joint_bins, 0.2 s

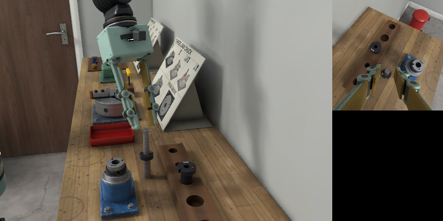R joints 19 25 125 122 -23 -77, 641 -326 180, 15 -41 -90, -93 -37 1, 38. Torso joints 152. Camera 557 -1085 530, 17 90 -40, 98 -19 -1

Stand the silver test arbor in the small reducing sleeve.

129 134 129 113 132 144 55 128
